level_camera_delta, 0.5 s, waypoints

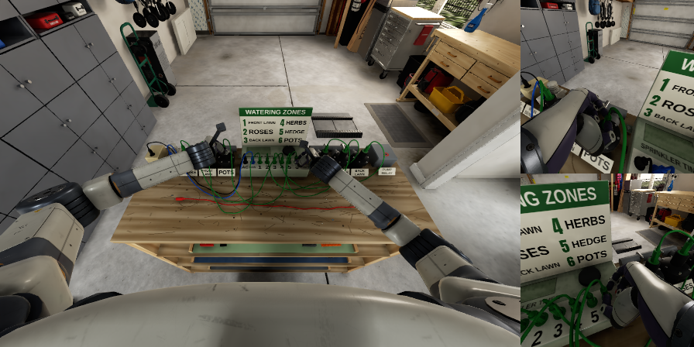R 157 571 502, -51 78 36, 58 0 82, 1, tips 18 36 106, 19 60 107, 6 45 63, -10 43 56, -23 42 50. L -150 522 526, 46 78 43, 67 2 -74, 1, tips 18 -36 106, 19 -59 109, 7 -44 66, -10 -42 58, -22 -40 53. Base. Head 0 53. Camera 1518, 0 80 60, 100 0 0

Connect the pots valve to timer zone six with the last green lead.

R500496501485500479506t500496500i500503501m500499505r500500503l500500503 L500496501482500518508t500506500i499496499m499500508r500501506l501500506 B500500500
